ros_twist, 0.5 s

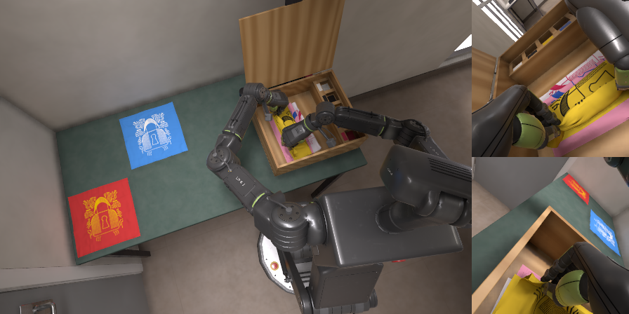R 383 99 63, 1 1 -100, -24 97 1, 0, tips 15 40 124, 21 50 126, 2 48 126, -12 47 122, -27 49 109. L 545 126 61, -1 1 -100, -21 98 1, 0, tips 16 -39 125, 22 -50 126, 6 -48 126, -12 -47 122, -28 -49 110. Base. Camera -19 338 1194, 32 -1 -95, -13 -99 -3

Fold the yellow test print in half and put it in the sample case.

right_twist: {linear: {x: 0.002, y: -0.009, z: -0.015}, angular: {x: 0.00, y: 0.00, z: 0.00}}
right_gripper: {position: 0.000}
right_thumb: {thumb_x: 0.000, thumb_y: 0.000, thumb_z: 0.000}
right_index: {index_x: 0.000, index_y: 0.000, index_z: 0.000}
right_middle: {middle_x: 0.000, middle_y: 0.000, middle_z: 0.000}
right_ring: {ring_x: 0.000, ring_y: 0.000, ring_z: 0.000}
right_little: {little_x: 0.000, little_y: 0.000, little_z: 0.000}
left_twist: {linear: {x: 0.002, y: -0.009, z: -0.014}, angular: {x: 0.00, y: 0.01, z: -0.01}}
left_gripper: {position: 0.000}
left_thumb: {thumb_x: 0.000, thumb_y: 0.000, thumb_z: 0.000}
left_index: {index_x: 0.000, index_y: 0.000, index_z: 0.000}
left_middle: {middle_x: 0.000, middle_y: 0.000, middle_z: 0.000}
left_ring: {ring_x: 0.000, ring_y: 0.000, ring_z: 0.000}
left_little: {little_x: 0.000, little_y: 0.000, little_z: 0.000}
cmd_vel: {linear: {x: 0.000, y: 0.000}, angular: {z: 0.000}}
